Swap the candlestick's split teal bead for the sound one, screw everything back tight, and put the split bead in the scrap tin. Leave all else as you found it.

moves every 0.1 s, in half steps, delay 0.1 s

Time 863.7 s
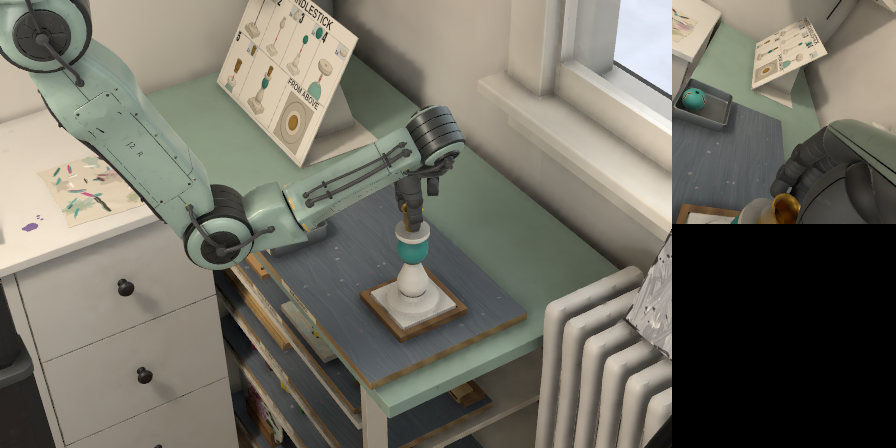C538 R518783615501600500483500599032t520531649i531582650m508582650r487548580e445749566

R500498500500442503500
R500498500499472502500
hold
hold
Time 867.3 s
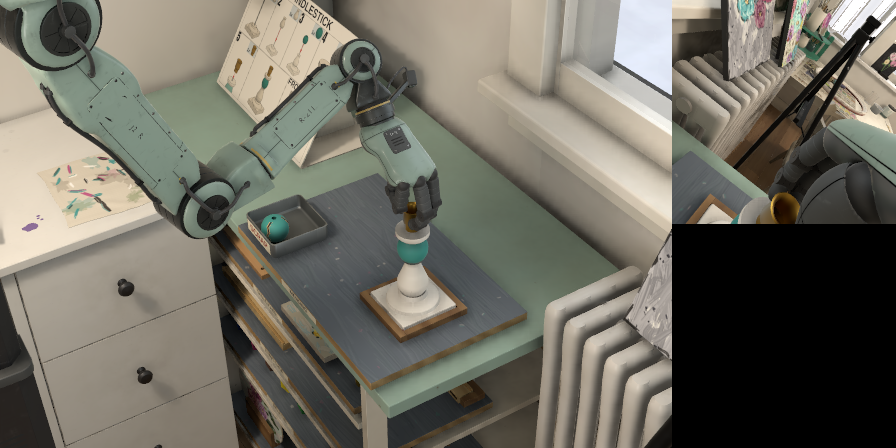C538 R518783615500600500554500416022t520535649i531576650m508576649r487552567e435749584

R500500500499496502500t502509498i499495499m500496499
R500500500500486500500t500502500i500499500m500499500
R500500500500456500500t500499500i500501500m500501500
R502500501500428500500
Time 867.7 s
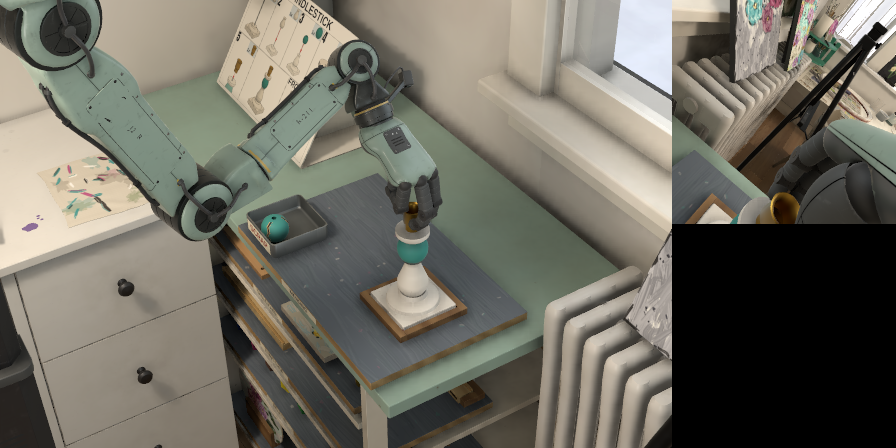C538 R518783615500600500558500418023t520535649i531577650m508577650r487552567e434750584

R500500500500420500500t500499500i500501500m500501500
R498500499501422498500i500501500m500501500
R498500499503424500500t499497500i500503500m500503500
R500500500502426501500i500503500
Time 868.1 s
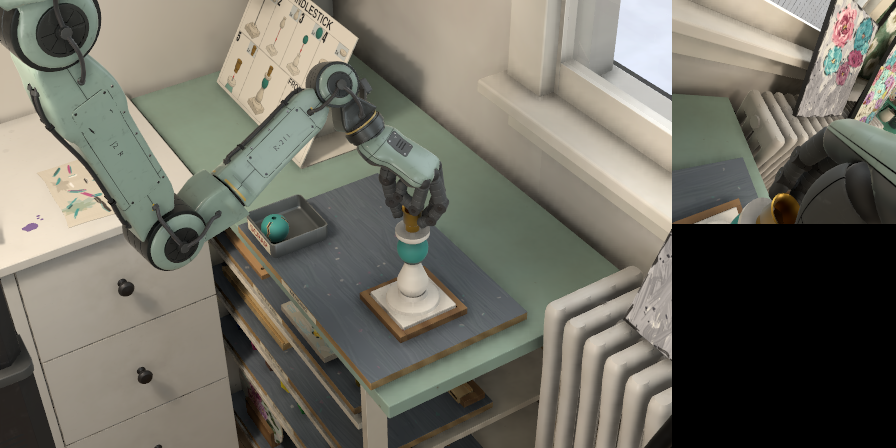C538 R518783615500600499595500469027t520532649i531579650m508579650r487552567e424755573

R500500500501430498500
R500500500501432498500r500498505
R500502500503434500500r500496508
R500502500503434500500t500501500r500497508
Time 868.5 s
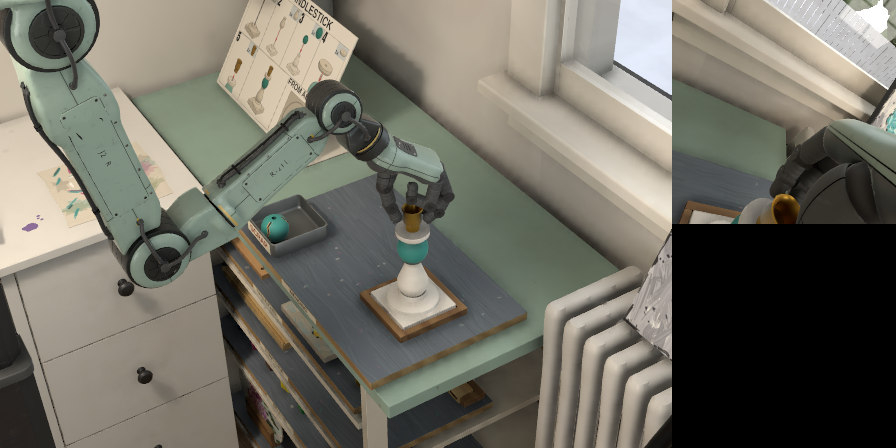C538 R518783615500600499597500522032t519530649i531581650m508581650r487551570e420757566

R498502499502434501500m500501500r500499506
R500500500502434501500r500500504
R500500500502432501500r500500503
R500500500500432500500
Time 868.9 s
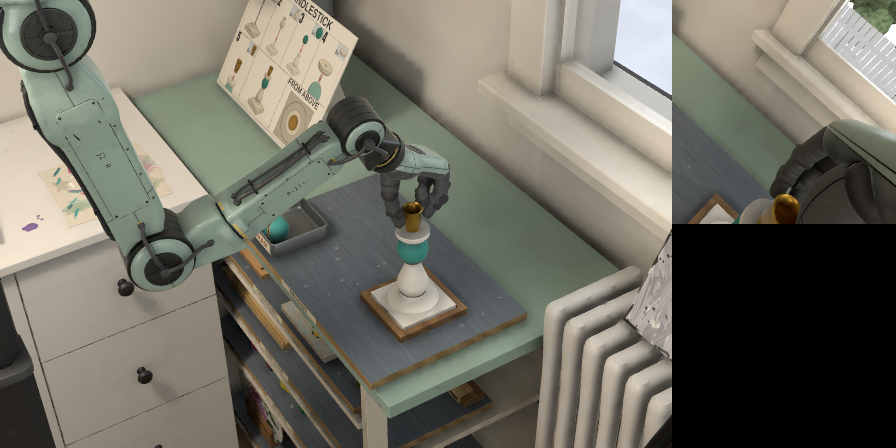C538 R518783615500600500574500567032t520531649i531581650m508582650r487549578e422757564

R500500500502430501500r500500501
R500500500502424501500
R501500498500420503500
R501500498500416503500
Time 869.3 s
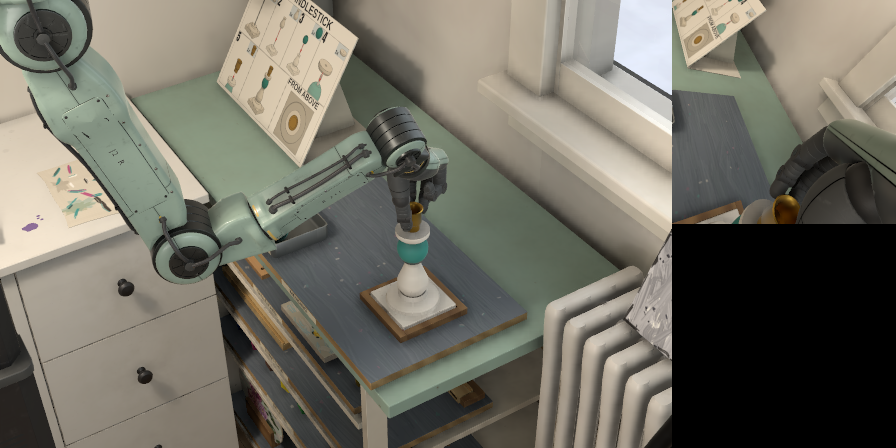C538 R518783615501600500535500594032t520531649i531581650m508582650r487549579e433754564

R502500501500410503500
R500498500499414502500
R500498500499426502500
R499498502500452503500
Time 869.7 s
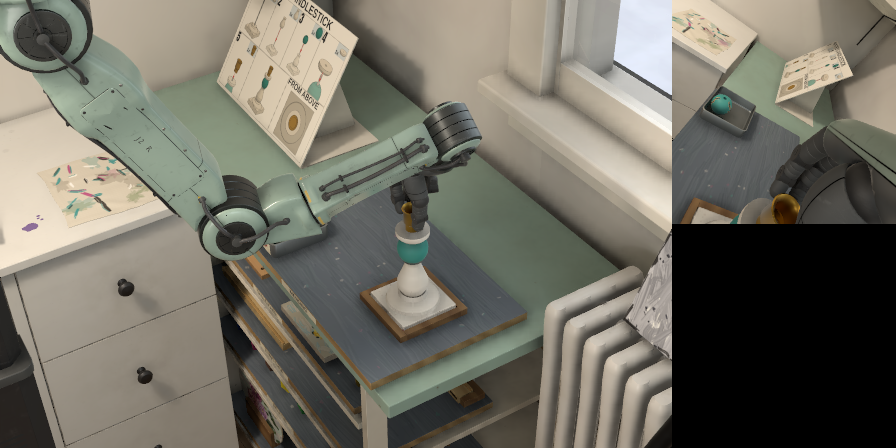C538 R518783615501600500464500593032t520531649i531581650m508582650r487549579e450746568

R499498502500480503500
R498498499
hold
Rt500502500i500499500m500499500
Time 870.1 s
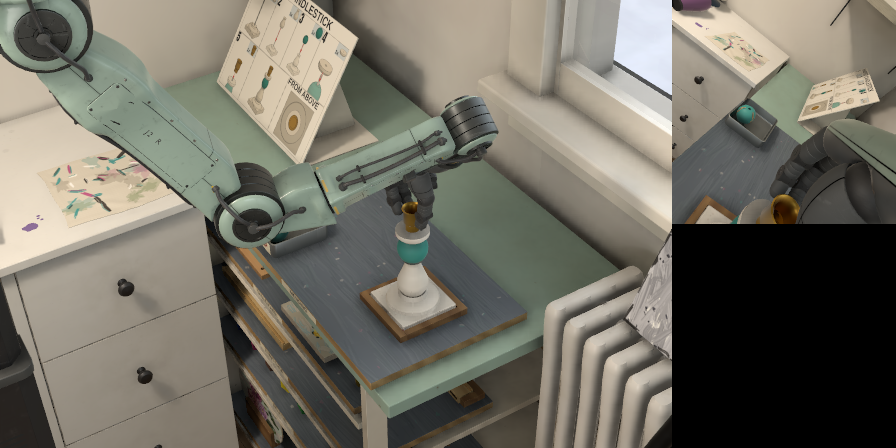C538 R518783615500600501450500587032t519531649i531581650m508582650r487549579e456743570

R500500500500502500500t500506500i500495500m500495500
Rt500507500i500494500
R500500500500504500500t500501500i500494500m500494500
Rt500500499i500494500m500494500
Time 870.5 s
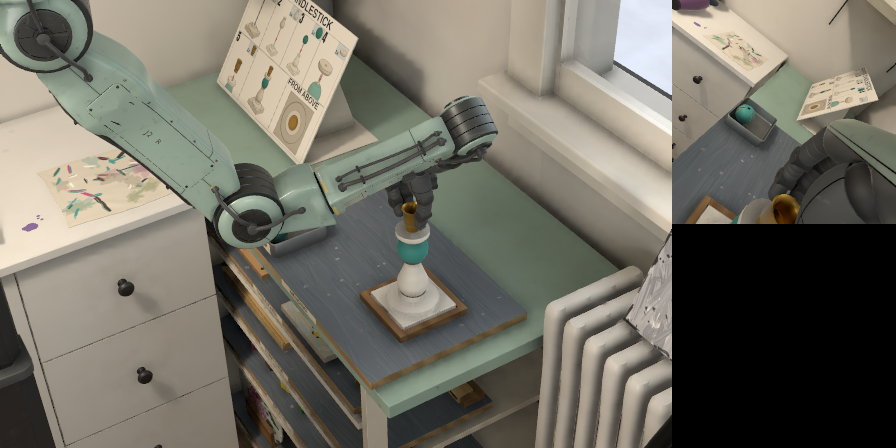C538 R518783615500600500451500587025t520533650i531577650m508578650r487549579e456743570

R499500502500508500500t500508498i499497499m500497499
R500502500499516502500t501515496i499496498m500496497r500500497
R501502498499538502500t502522495i499495498m499495497r500500496
R500500500500564500500t503520495i499494498m499494497
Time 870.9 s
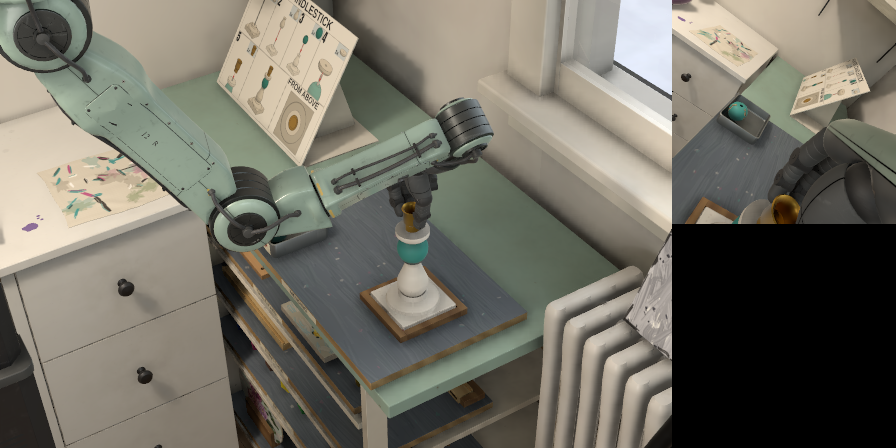C538 R518783615499600500461500592023t519534649i531575650m508577650r487549578e454744569

R499500502500578497500r500500497
R498500503500586497500t502517495m500493497r500500497
R498500503501586498500i498492497r500500497
R499500502500580500500r500501497
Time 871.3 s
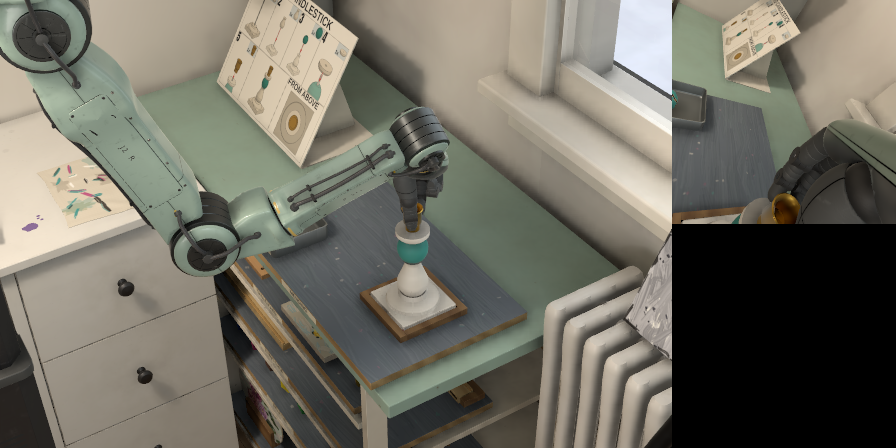C538 R518783615500600500520500598022t518535649i531576650m508577650r487549573e440751565

R502500501500578500500t504517496i498493498r500501497
R500500503500574497500
R499500502500570497500m500493498r500501497
R500500500498568499500
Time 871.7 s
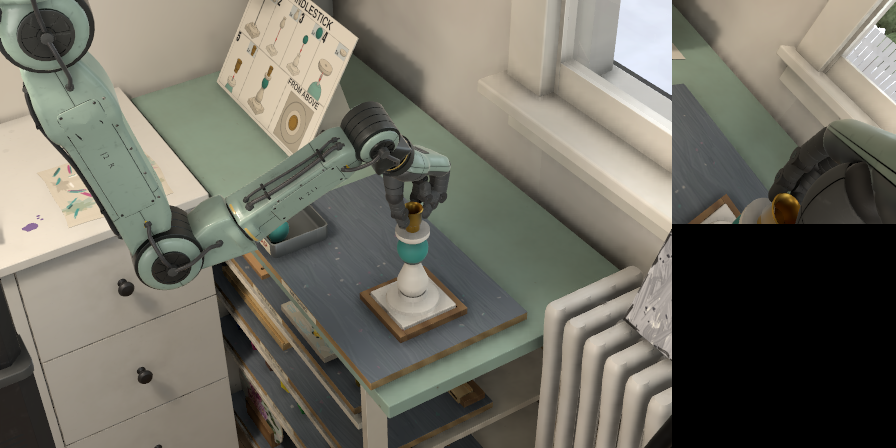C538 R518783615499600500566500575022t519535649i531576650m508577649r487550570e426756564

R502500501498566499500
R502500501498566499500r500502499
R500500500498566499500
R500500500498566499500
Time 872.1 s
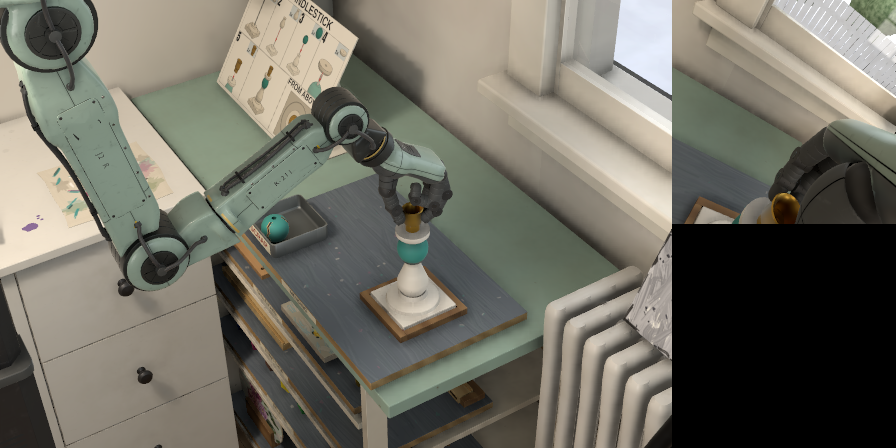C538 R518783615500600500596500527022t519535649i531576650m508577650r487552568e420757565

R502500501500568500500
R502500501500570500500
R500500500497572500500
R500500500497576500500
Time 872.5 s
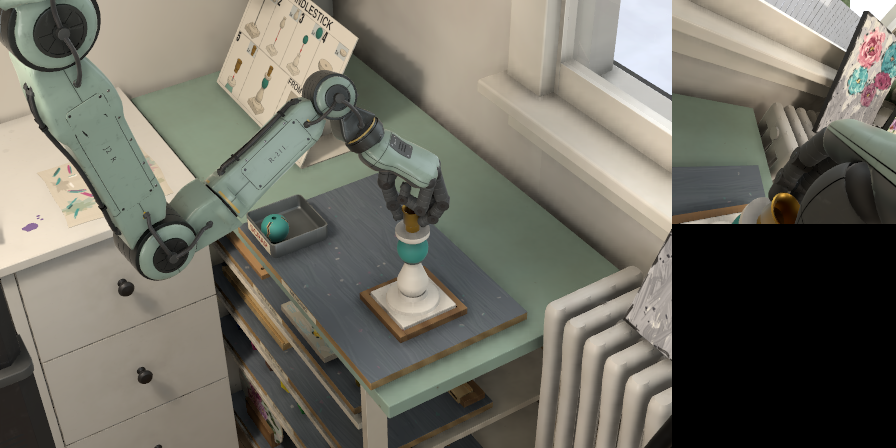C538 R518783615500600501597500475022t520535649i531577650m508577650r487552568e421756569

R502502501499582502500
R501500498499580502500
R501500498499570502500
R501500498499548502500
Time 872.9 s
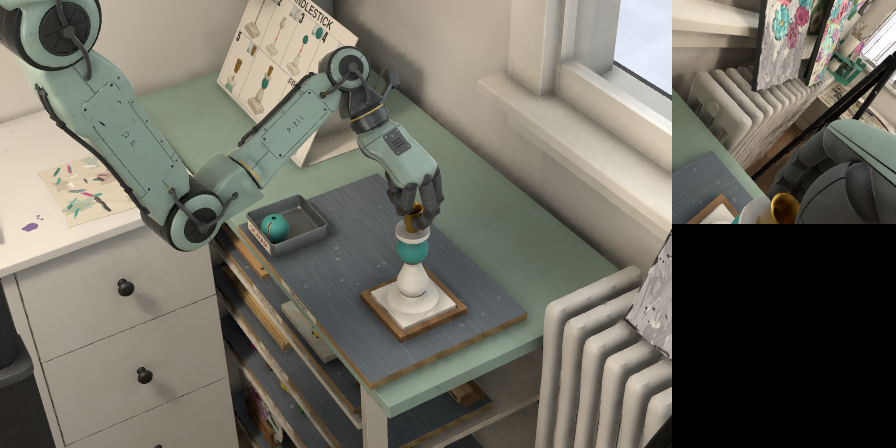C538 R518783615501600500566500425022t520535649i531577650m508576650r487552568e430752580

R501500498499522502500t501517495i499491497
hold
hold
R500500497500494500500t501513497i499494499m500495498
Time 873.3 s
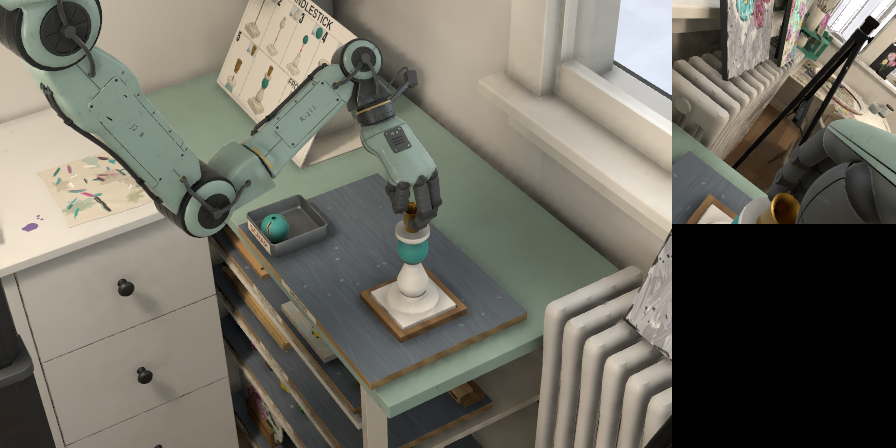C538 R518783615500600500553500415022t519535649i531576650m508577650r487552568e435749585

R498500499500484500500t500504499i499498499m500498499
R498500499502456501500t500499500i500501500m500501500
R501500498502428501500
R500500500500418500500t500499500i500501500m500501500
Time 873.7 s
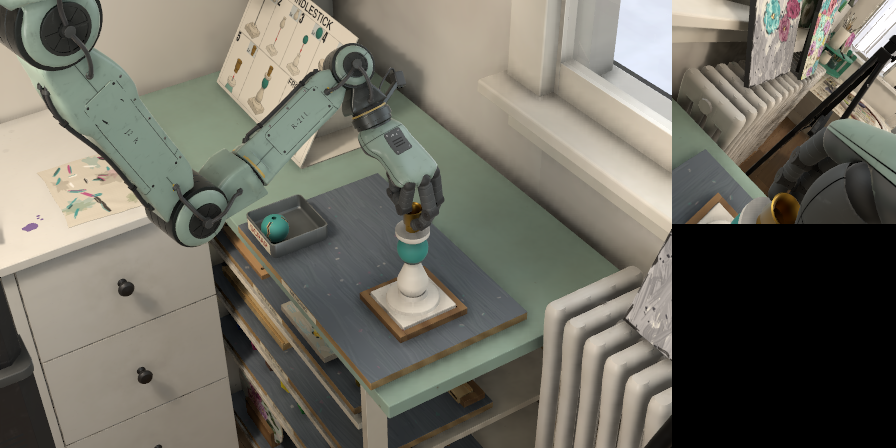C538 R518783615499600500572500430025t520533649i531577650m508578650r487552568e432751582

R500500500501420498500m500501500
R500500500501424498500t500498500i500503500m500503500
R500500500501426498500t499496500i500504500m500505500
R500500500503430500500i500503500m500503500
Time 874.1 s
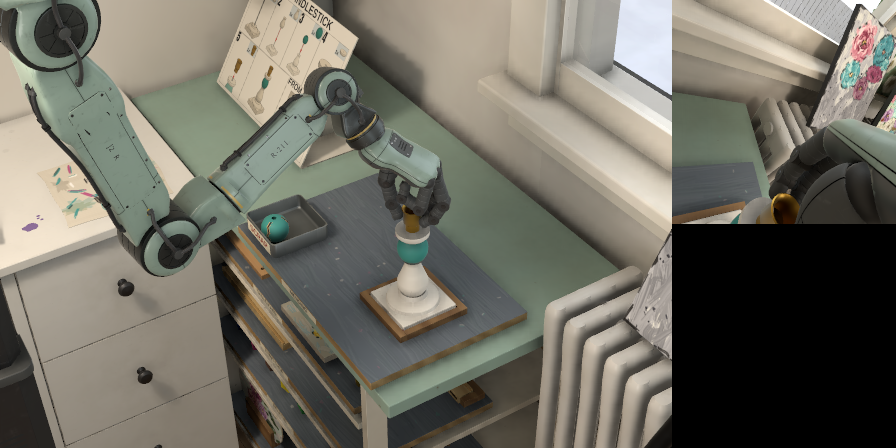C538 R518783615500600499597500476027t520532649i531579650m508579650r487552568e423756571

R500500500503432500500t500498500r500498504
R500500500501432498500t500500499r500497508
R500500500501432498500t500501499r500497508
R500500500502434501500r500499506
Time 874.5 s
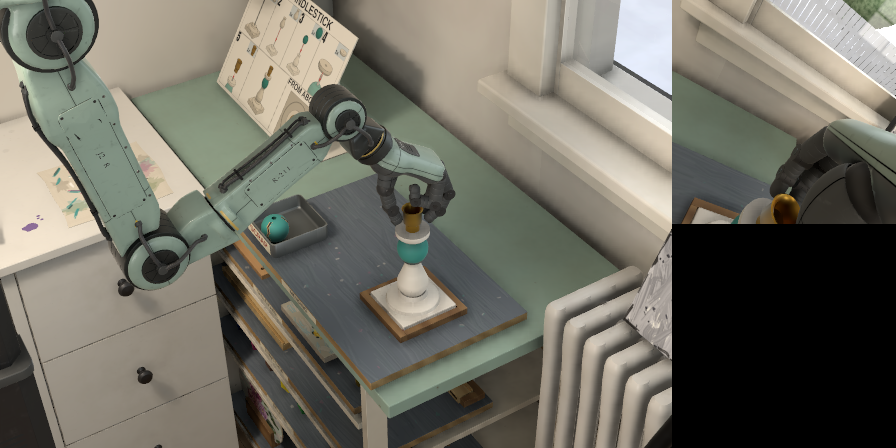C538 R518783615500600499594500534033t519529649i531582650m508582650r487549573e419757565

R500500500502434501500t500501500r500499504
R500500500502432501500r500500503
R500500500502432501500
R500500500502430501500r500500501
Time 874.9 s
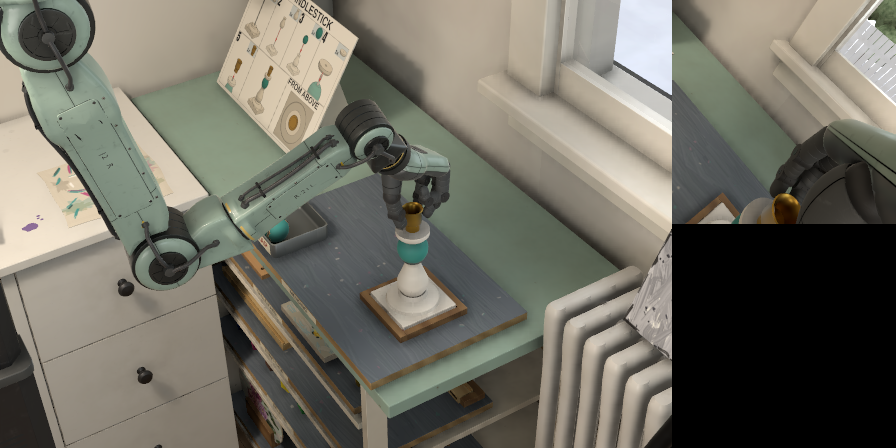C538 R518783615500600499565501576032t520530649i531582650m508582650r487549579e424756564

R500500500502424501500
R502498501502418501500
R502498501502414501500
R500498500500412503500
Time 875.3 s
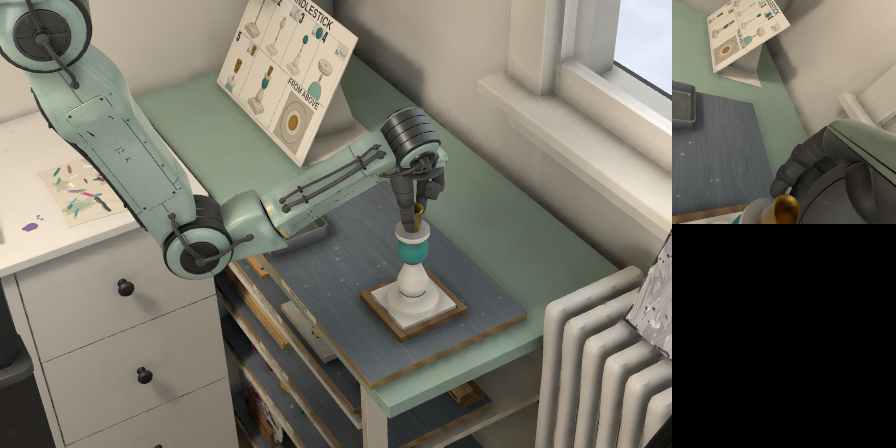C538 R518783615501600500512500599032t520531649i531582650m508582650r487548579e437752565

R500498500500416503500
R502498501500426503500
R500498500499450502500
hold
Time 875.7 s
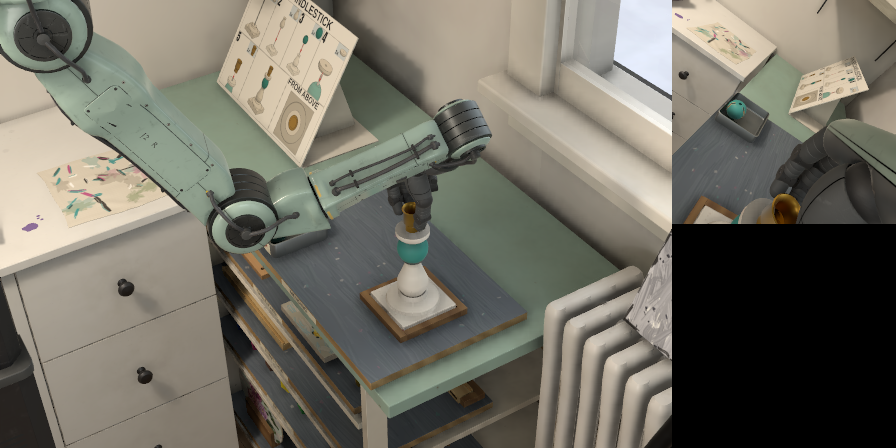C538 R518783615500600500455500589032t520531649i531582650m508582650r487548579e454744569

hold
hold
Ri499499500m500499500
R502500501500502500500t500504500i499496500m500496500
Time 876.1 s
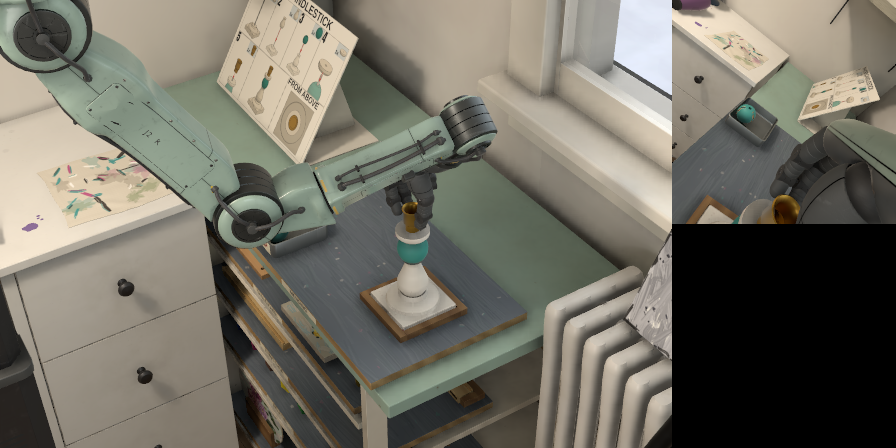C538 R518783615500600500451500587032t520531649i531582650m508582650r487548579e456743570

R500500503500504500500t500507500i500495500m500492500
R499500502500504500500t500504500i500495500m500495500
R497500500500506500500t500499500i500495500m500495500
R499500502500514500500i500495500m501500500
